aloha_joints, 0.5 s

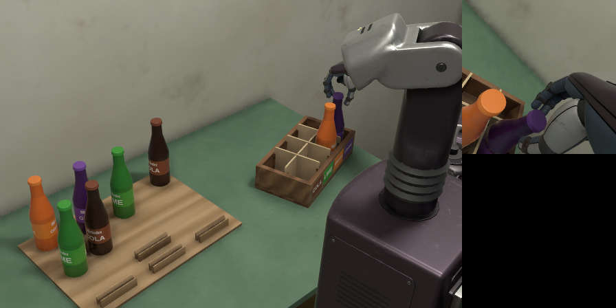R joints 92 78 -102 56 110 -43 -25, 498 -590 175, 6 -5 -100, 99 -8 6, 36, tips 13 15 105, 20 63 105, 5 63 105, -8 34 55, -18 33 50. Torso joints 697. Base. Camera -159 553 915, 54 -62 -58, -75 -66 1
[1.603, 1.359, -1.786, 0.977, 1.918, -0.744, -0.445, 0.44, 0.013, 0.015, 0.105, 0.020, 0.063, 0.105, 0.005, 0.063, 0.105, -0.008, 0.034, 0.055, -0.018, 0.033, 0.050, 0.697, 0.000, 0.000, 0.000]

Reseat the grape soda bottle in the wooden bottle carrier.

[1.605, 1.358, -1.786, 0.979, 1.915, -0.746, -0.441, 0.30, 0.013, 0.022, 0.105, 0.020, 0.056, 0.105, 0.005, 0.057, 0.105, -0.008, 0.034, 0.055, -0.017, 0.033, 0.051, 0.697, 0.000, 0.000, 0.000]
